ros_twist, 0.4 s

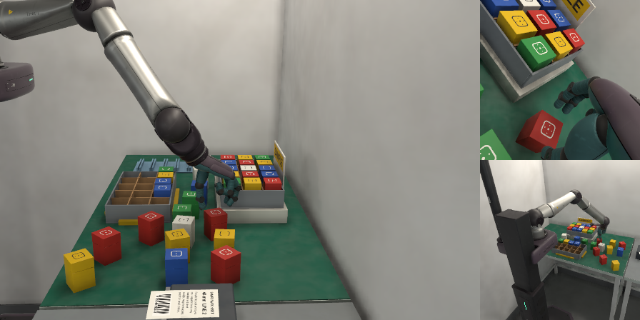R 684 -211 93, 0 0 -100, 91 41 0, 54, tips 15 12 124, 24 82 125, 7 82 126, -10 41 66, -22 39 59. Base. Camera 667 -1239 520, 7 95 -29, 100 -6 3

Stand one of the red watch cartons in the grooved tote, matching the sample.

twist: {linear: {x: 0.001, y: 0.001, z: -0.050}, angular: {x: -0.02, y: 0.01, z: 0.00}}
gripper: {position: 0.055}
thumb: {thumb_x: 0.000, thumb_y: 0.000, thumb_z: 0.000}
index: {index_x: 0.000, index_y: 0.000, index_z: 0.000}
middle: {middle_x: 0.000, middle_y: 0.000, middle_z: 0.000}
ring: {ring_x: 0.000, ring_y: 0.000, ring_z: 0.000}
little: {little_x: 0.000, little_y: 0.000, little_z: 0.000}
cmd_vel: {linear: {x: 0.000, y: 0.000}, angular: {z: 0.000}}
